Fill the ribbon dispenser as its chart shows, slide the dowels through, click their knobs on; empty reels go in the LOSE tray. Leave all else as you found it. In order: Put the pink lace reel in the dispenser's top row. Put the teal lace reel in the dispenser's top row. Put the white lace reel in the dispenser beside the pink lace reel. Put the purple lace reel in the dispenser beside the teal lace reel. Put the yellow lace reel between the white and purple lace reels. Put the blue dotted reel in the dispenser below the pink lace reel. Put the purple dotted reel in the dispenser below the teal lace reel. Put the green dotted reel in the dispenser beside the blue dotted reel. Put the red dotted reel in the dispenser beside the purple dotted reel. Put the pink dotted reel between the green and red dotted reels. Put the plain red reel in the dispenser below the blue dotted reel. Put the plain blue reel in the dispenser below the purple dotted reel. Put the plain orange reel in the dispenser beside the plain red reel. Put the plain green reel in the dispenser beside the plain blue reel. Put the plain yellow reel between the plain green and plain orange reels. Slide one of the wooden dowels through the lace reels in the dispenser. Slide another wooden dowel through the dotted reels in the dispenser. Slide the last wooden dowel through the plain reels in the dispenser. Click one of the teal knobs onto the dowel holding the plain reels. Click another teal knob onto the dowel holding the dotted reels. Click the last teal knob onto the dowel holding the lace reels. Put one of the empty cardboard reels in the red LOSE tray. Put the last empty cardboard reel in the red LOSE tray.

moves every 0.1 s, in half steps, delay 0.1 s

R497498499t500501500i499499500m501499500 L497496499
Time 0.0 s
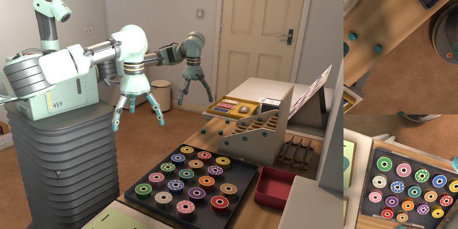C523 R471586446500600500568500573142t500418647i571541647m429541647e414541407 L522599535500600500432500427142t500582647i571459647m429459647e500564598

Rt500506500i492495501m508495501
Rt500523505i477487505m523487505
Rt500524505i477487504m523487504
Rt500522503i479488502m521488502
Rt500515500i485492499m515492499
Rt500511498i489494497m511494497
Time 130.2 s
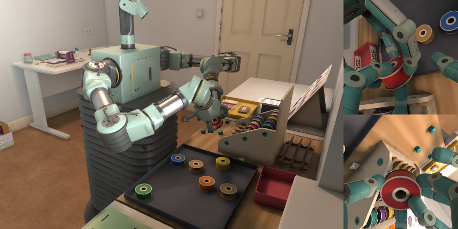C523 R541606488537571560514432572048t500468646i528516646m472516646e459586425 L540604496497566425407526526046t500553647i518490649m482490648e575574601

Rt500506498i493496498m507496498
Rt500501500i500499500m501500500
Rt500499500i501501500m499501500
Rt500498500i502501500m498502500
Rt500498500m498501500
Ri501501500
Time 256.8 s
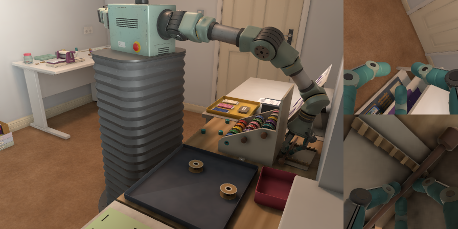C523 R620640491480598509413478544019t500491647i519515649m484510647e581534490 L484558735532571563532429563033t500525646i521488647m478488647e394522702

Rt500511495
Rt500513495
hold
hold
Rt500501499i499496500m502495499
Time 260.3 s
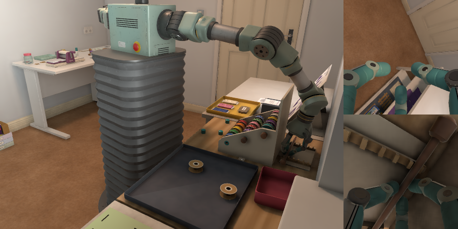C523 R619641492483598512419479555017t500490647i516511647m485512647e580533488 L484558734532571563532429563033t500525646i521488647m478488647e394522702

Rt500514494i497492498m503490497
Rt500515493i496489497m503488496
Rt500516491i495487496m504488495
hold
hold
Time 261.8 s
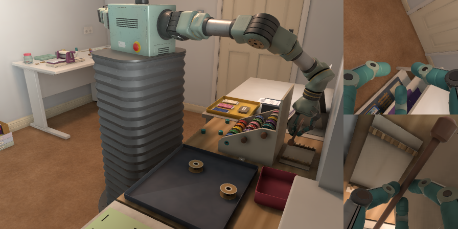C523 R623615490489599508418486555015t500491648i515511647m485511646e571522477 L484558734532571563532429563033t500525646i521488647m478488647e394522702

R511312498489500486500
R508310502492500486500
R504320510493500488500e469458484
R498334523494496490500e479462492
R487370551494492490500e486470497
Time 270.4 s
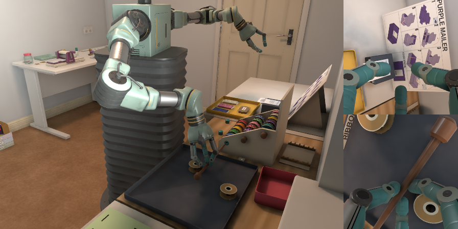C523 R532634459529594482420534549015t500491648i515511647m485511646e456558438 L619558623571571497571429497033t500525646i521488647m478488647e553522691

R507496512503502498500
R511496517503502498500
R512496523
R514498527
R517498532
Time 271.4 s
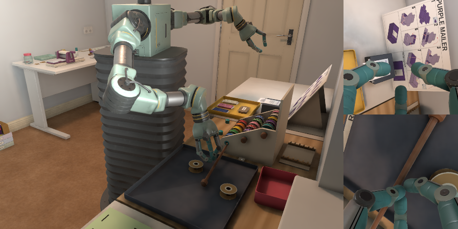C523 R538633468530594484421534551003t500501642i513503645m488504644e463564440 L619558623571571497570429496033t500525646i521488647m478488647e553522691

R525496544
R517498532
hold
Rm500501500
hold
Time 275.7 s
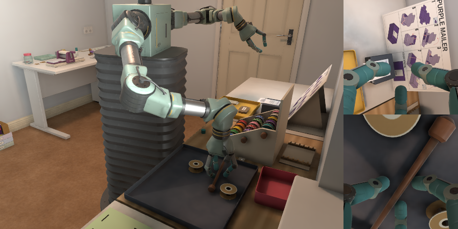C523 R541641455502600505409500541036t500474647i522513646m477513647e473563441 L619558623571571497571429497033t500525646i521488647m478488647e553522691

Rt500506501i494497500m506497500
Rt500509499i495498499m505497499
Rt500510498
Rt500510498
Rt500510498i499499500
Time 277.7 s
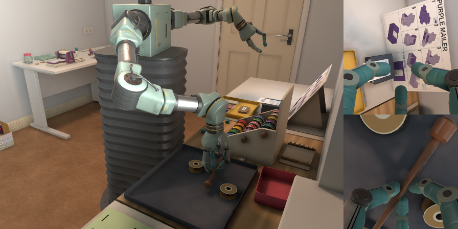C523 R538637455511599499411510544015t500491647i515511647m485511647e467560439 L619558623571571497571429496033t500525646i521488647m478488647e553522691

R465482519480514472500
R468484517481512474500
R476486515485510479500
R483488511491506485500
R490492506495504491500
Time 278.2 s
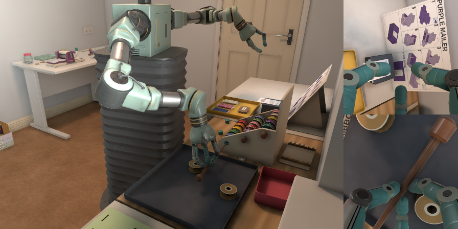C523 R533634458527595484419531549015t500491647i515511647m485511647e457558438 L619558623571571497571429497033t500525646i521488647m478488647e553522691

hold
hold
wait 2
R499496503497500499500
R500496504
R503496508497502502500
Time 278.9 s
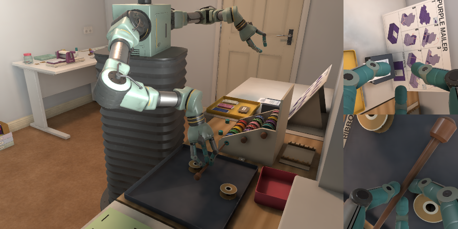C523 R532634459529594482420534549015t500491647i515511647m485511647e455558438 L619558623571571497571429496033t500525646i521488647m478488647e553522691

R505498511497502502500
R506498513
R506498513
R507498515498500501500
R507498515
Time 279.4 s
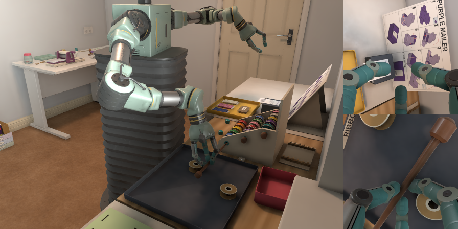C523 R533633460528594480420534549015t500491647i515511647m485511647e458560438 L619558623571571497571429496033t500525646i521488647m478488647e553522691

R507498515
R507496515
R507496515
R506496513
R505498511
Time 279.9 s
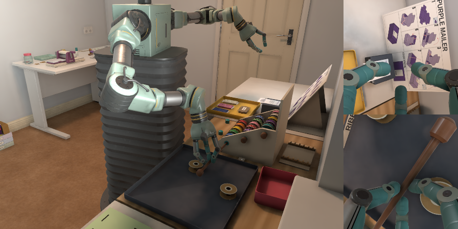C523 R535633463528594480420534549015t500491647i515511647m485511647e460562439 L619558623571571497571429497033t500525646i521488647m478488647e553522691

R504498510
hold
hold
hold
hold
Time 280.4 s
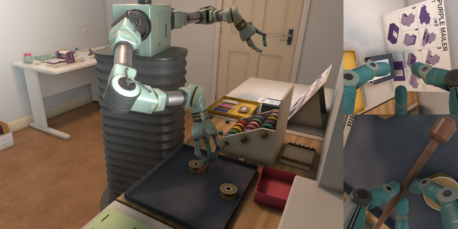C523 R536633465528594480420534549015t500491647i515511647m485511647e462563440 L619558623571571497571429497033t500525646i521488647m478488647e553522691

R502498503
R504498507
R509498515
R512496523
R516496530
R519496535
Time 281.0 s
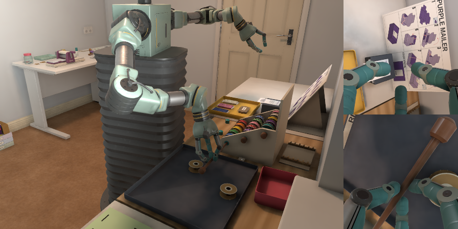C523 R537634466528594480420534549015t500491647i515511647m485511647e463565441 L619558623571571497571429497033t500525646i521488647m478488647e553522691

R521498538
R521498538
R521498538
R521498538
R523498537
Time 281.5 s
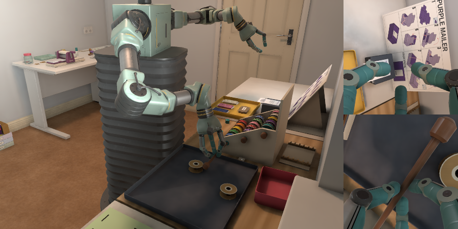C523 R542633474528594480420534549015t500491647i515511647m485511647e470569444 L619558623571571497571429497033t500525646i521488647m478488647e553522691

R523498537
R523498537
R520498537
R519498535
R518496533
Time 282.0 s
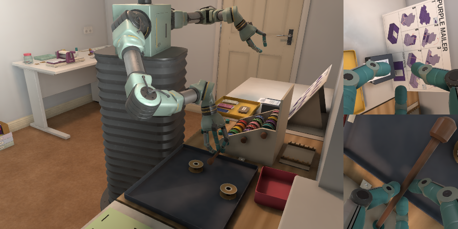C523 R547634482528594480420534549015t500491647i515511647m485511647e477573448 L619558623571571497571429497033t500525646i521488647m478488647e553522691

R514496527
R512496519
hold
hold
R498498501
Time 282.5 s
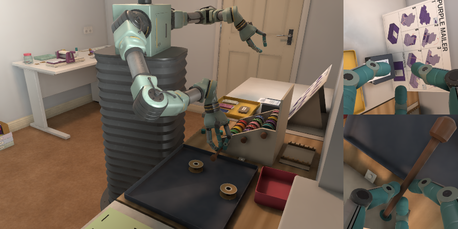C523 R550633486527594480420534549015t500491647i515511647m485511647e482575451 L619558624571571497571429497033t500525646i521488647m478488647e553522691

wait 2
R498496501t500502499i500499500m502495499
R497492502t500501500i500499500m501500500
R494482501t500499500i501501500m499501500
R489472502503504501500t500498500i503501500m497501500
R483466496510514501500t500497499i504502500m496501500
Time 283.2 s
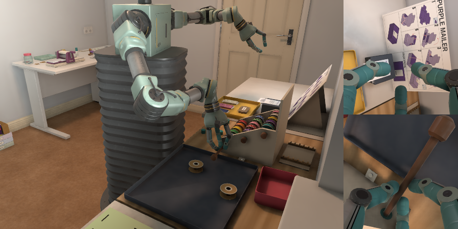C523 R550633487528594480420534549018t500489648i516512648m485513647e482575451 L619558624571571497571429497033t500525646i521488647m478488647e553522691

R478466488518526503500t500489499i507503500m493503500
R476474473529542505500t500486499i508503499m491503500
R475486464537550507500i504501499m495501499
R477494463535548507500i500499500m499499500
R482498471528538506500t500499500i499498500
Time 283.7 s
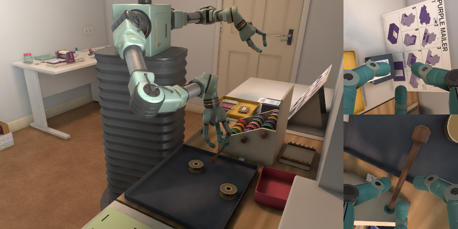C523 R546628484522597488430524568038t500475647i524515647m476515647e478570447 L619558624571571496571429497033t500525646i521488647m478488647e553522691

R489498483517522504500
R495496491m501499500
hold
hold
hold
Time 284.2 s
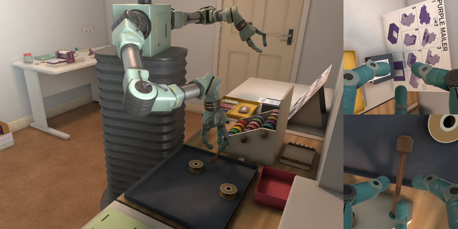C523 R544628481518598497442513580036t500474647i523513647m477513647e474567444 L619558623571571497571429497033t500525646i521488647m478488647e553522691

hold
hold
R497498499
hold
R497498499
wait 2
R497498495506508501500t500506500i495497500m505497500
R493498488513516502500
R487500475524532504500t500506500i495497500m505497500e471494492
R482500464534546505500t500506500i495497500m505497500
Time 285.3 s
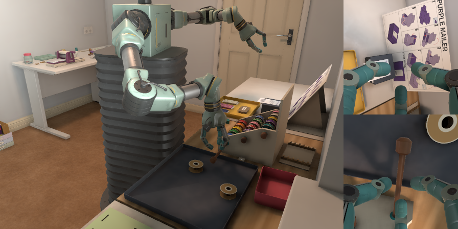C523 R543628480517598498445511583029t500479647i520511647m481512647e473566443 L619558623571571497571429497033t500525646i521488647m478488647e553522691

R477502455543560509500t500506500i495497500m505497500
R475500448550568509500t500506500i495497500m505497500
R474502446553572510500t500506500i495497500m505497500
R472502444555574509500t500506500i495497500m505497500
R474502443555574509500t500506499i494497499m505496499
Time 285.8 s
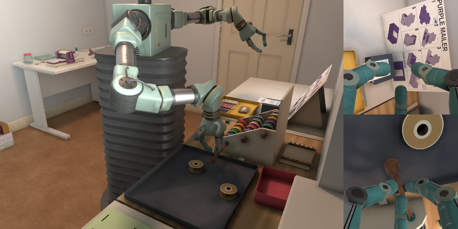C523 R540628473515597517475487596014t500487647i514508647m487508647e463562440 L619558623571571497571429497033t500525646i521488647m478488647e553522691

R474500443553574510500t500506499i494497499m506496499
R474500446551570511500t500505500i495497500m505497500
R477500451547564508500i495497500m505497500
R480502460537552507500t500504498i495497497m505497497
R486500473526538505500t500506497i494496496m506496496
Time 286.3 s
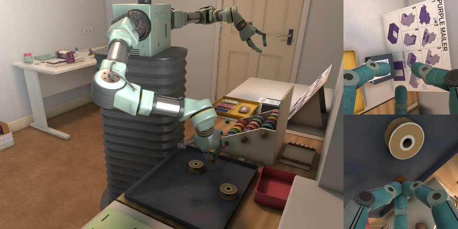C523 R535629462525586544528450582000t500493648i507504648m493504648e452558438 L619558623571571497571429496033t500525646i521488647m478488647e553522691

R491498485515522502500i494496497
Ri493496497m507496497
hold
hold
Ri494496496
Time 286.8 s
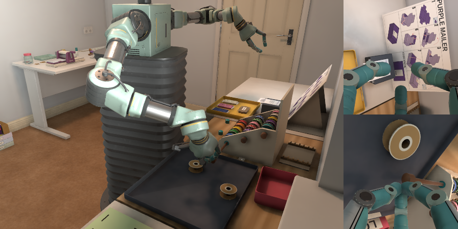C523 R533629458531581550542441569000t500494648i507504648m493504648e449557437 L619558623571571497571429496033t500525646i521488647m478488647e553522691

hold
Ri494497497m506496497
Rt500505497m506496496
hold
R498498504
Ri494496496
hold
Rm506497497
Ri494497497
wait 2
R498502501
R499510503t500504498
R499522506
R498532508
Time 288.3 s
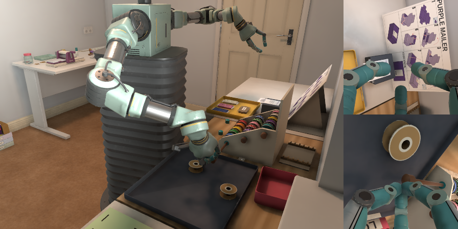C523 R533629459531581550542441569000t500494647i507504648m494504648e449557438 L619558623571571497571429496033t500525646i521488647m478488647e553522691

R500534512
R504530514
R508520521
R513510525
R516502530
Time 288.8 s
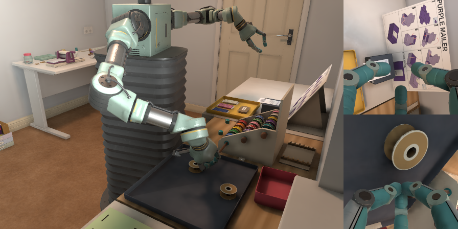C523 R534636461531581550542441569000t500494647i507504648m494504648e450562439 L619558623571571497571429496033t500525646i521488647m478488647e553522691

R520496532
R519494535m505498497
R520492537i495497497
R523492540
R524492542
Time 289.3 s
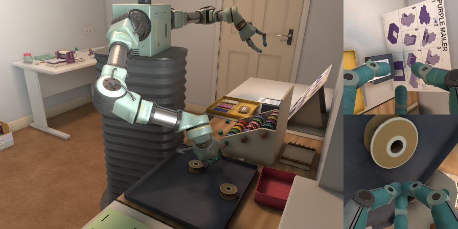C523 R538636467531581550542441569000t500494647i507504648m493505647e453564440 L619558623571571497571429496033t500525646i521488647m478488647e553522691

R525492544
R525492544
R526492545
R526494545
R524496542
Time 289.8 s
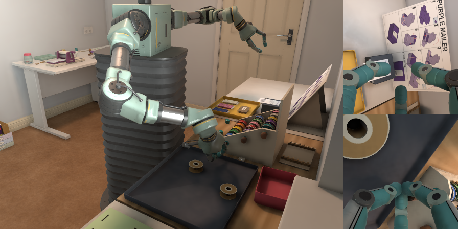C523 R543635475531581550542441569000t500494647i507504647m493505647e457567442 L619558623571571497571429496033t500525646i521488647m478488647e553522691

R521496538i495498497
R520496532t500503497
R515496528
R514498527
R512498523
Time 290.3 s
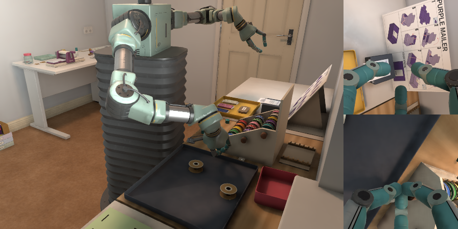C523 R547635483531581550542441569000t500493646i507505647m494505647e461569443 L619558623571571497571429497033t500525646i521488647m478488647e553522691

R514498522
R513496520
R511496521
R510498520
R507498515
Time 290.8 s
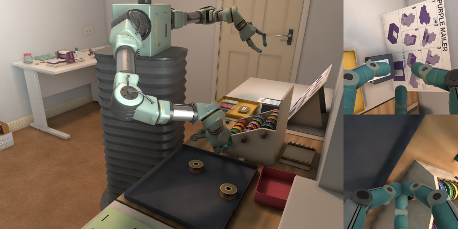C523 R550635487531581550542441569000t500493646i507504647m494504647e464571445 L619558623571571497571429497033t500525646i521488647m478488647e553522691

R505498511
hold
hold
hold
hold
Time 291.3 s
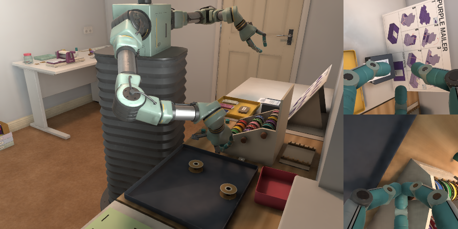C523 R551635489531581550542441569000t500493646i507504647m494504647e466572445 L619558623571571497571429497033t500525646i521488647m478488647e553522691

R494494494 L489510490500496500500
R490492487 L477524479500490500500
R484488477 L458554458500482500500
R480486472 L440578438500472500500
R481486474 L423602418500464500500
R486488481 L414616407500460500500
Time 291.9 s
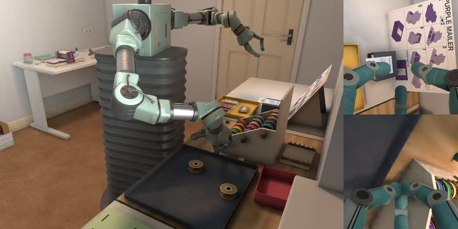C523 R550634486531581550542441569000t500493646i507504647m494504647e464570444 L614566618571571502571429502033t500525646i521488647m478488647e558524686

L408624401500458500500
L406626401499456498500
L406626401499456498500
L406624401501454497500
L407624402501454497500
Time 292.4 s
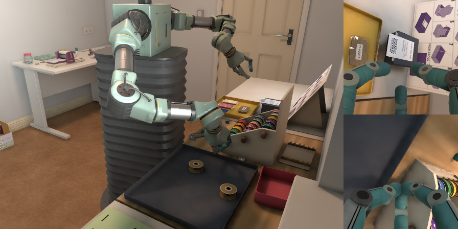C523 R548633484531581550542441569000t500493646i507504647m494504647e462569443 L597591600566571522568430522033t500525646i521488647m478488647e576531652

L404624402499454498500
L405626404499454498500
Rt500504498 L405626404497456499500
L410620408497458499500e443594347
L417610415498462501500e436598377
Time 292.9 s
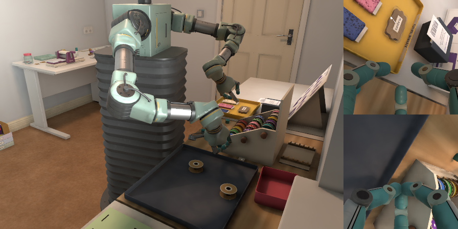C523 R548633484531581550542441569000t500493646i507504647m494504647e462568443 L581614582558570541558429539033t500525646i521488647m478488647e577541608

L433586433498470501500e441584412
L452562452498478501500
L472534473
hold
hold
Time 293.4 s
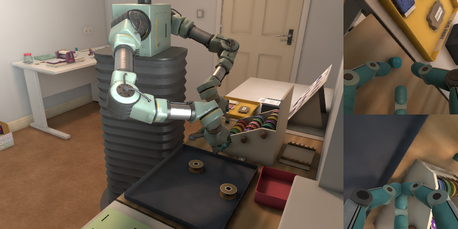C523 R548632484531581550542441569000t500493646i507504647m494504647e462568443 L566633568548570553548429552033t500525646i521488647m478488647e567555589

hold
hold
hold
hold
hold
